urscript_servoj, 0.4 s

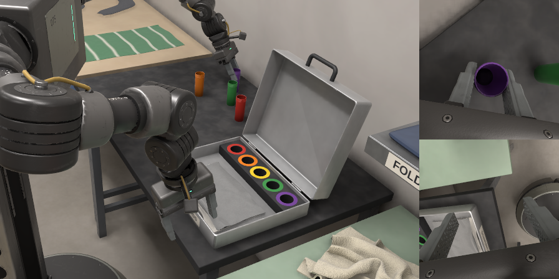R joints 114 59 -123 123 -62 -3 31, 466 -358 193, 20 11 -97, -84 -50 -23, 85. L joints 87 66 -123 70 -25 16 -97, 580 593 67, 46 -18 -87, -37 -93 0, 33. Torso joints 799. Base. Camera 486 -1074 863, 1 84 -55, 100 3 6
servoj([1.9839, 1.0262, -2.1416, 2.1473, -1.0853, -0.0557, 0.5336]) # right
rq_move(58) # right
servoj([1.5129, 1.1503, -2.1459, 1.2139, -0.4386, 0.2843, -1.6925]) # left
rq_move(179) # left
set_torso([0.799])
set_base([0.000, 0.000, 0.0000])

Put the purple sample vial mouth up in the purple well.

servoj([1.5219, 1.1563, -2.1460, 1.2226, -0.4461, 0.2811, -1.6943]) # left
rq_move(255) # left
set_base([0.000, 0.000, -0.0002])
